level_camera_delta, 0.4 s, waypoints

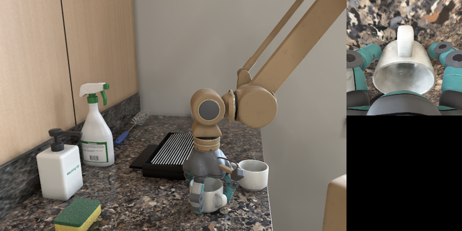R 70 369 622, 0 100 0, -100 0 -7, 81, tips 0 -49 120, 45 26 120, -45 26 120. Camera 404, -1 27 96, 100 3 0

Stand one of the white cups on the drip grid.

R500500500500500500479t500509498i491495498m509495498
